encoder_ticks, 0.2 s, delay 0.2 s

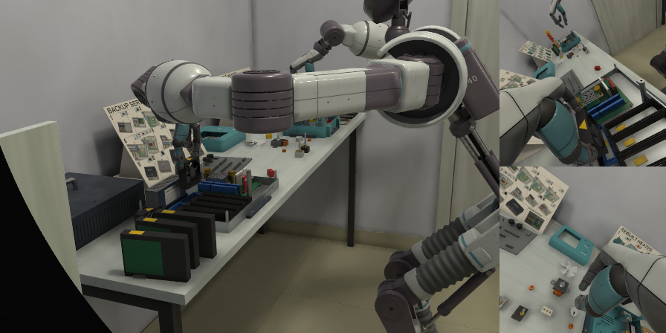R joints 148 94 -101 127 76 -71 35, 586 -462 1010, 0 0 -100, 100 0 0, 2, tips 21 42 153, 24 74 155, 9 54 93. L joints 127 64 -95 98 124 -69 -63, 693 296 927, -1 0 -100, -1 100 0, 49, tips 21 -11 153, 22 -104 155, 9 -55 80. Torso joints 342. Base. Camera -33 1528 1325, 38 -88 -29, -92 -39 -4
3731,3119,894,3491,2915,1240,2449,2,21,42,153,24,74,155,9,54,93,3498,2780,963,3162,3464,1261,1335,49,21,-11,153,22,-104,155,9,-55,80,342,0,0,2048

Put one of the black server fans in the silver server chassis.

3732,3120,895,3491,2915,1240,2448,2,21,42,153,23,74,155,9,54,93,3469,2781,966,3162,3457,1283,1318,34,23,-48,147,25,-67,148,9,-55,80,342,0,0,2048
